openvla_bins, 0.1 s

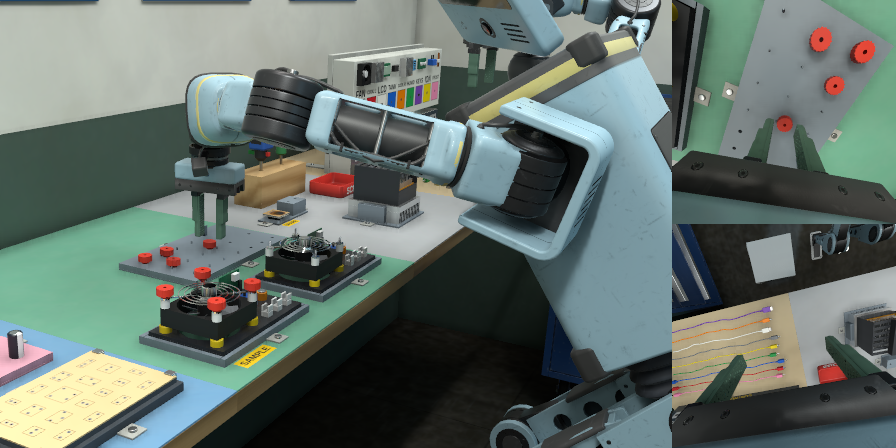R 328 -327 1853, -4 96 28, -46 23 -86, 110. L -221 11 1436, -4 96 29, -96 -12 25, 29. Base. Camera 470, 4 -96 -28

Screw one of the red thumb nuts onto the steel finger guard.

128 128 128 128 128 128 255 128 132 129 128 128 128 68 128 128 128
